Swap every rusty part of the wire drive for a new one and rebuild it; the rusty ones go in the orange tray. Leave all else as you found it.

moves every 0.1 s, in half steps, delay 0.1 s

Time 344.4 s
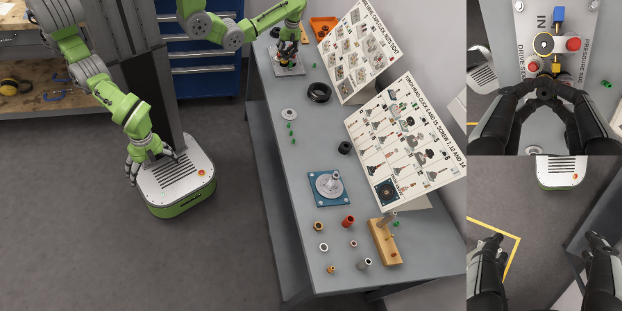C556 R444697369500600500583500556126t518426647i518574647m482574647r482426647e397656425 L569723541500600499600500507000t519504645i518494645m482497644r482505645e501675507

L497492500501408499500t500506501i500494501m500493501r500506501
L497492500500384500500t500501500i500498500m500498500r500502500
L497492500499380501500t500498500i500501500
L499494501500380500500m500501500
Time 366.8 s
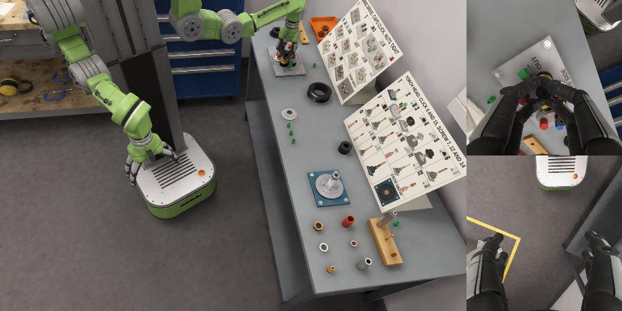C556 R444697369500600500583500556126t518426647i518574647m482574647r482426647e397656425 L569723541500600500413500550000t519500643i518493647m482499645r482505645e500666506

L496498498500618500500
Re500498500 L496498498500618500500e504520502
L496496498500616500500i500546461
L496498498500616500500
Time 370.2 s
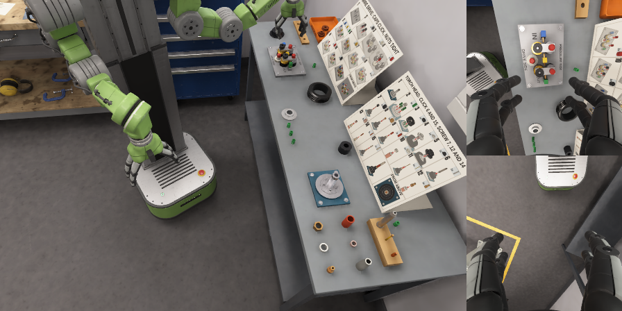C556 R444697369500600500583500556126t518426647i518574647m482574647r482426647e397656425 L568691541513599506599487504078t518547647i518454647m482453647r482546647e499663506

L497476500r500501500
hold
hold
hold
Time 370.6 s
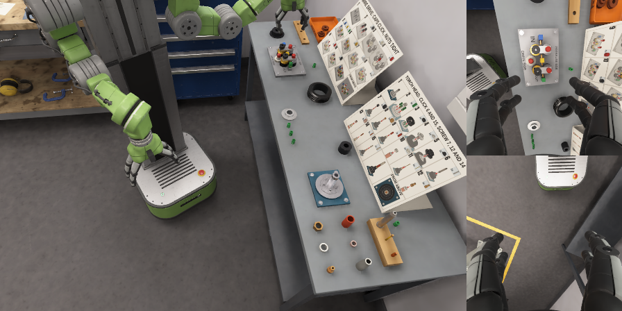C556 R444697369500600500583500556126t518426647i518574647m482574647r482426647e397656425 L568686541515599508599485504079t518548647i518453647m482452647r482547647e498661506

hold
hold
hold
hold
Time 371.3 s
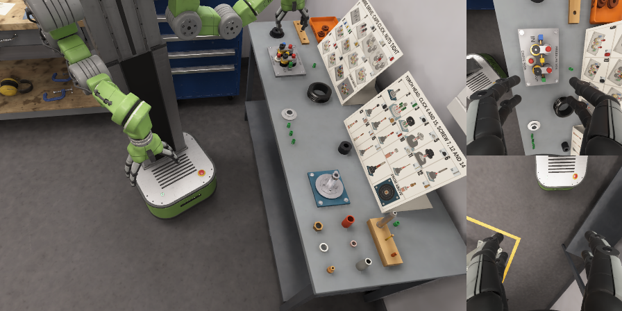C556 R444697369500600500583500556126t518426647i518574647m482574647r482426647e397656425 L568686541515599508599485504079t518548647i518453647m482452647r482547647e498661506

done
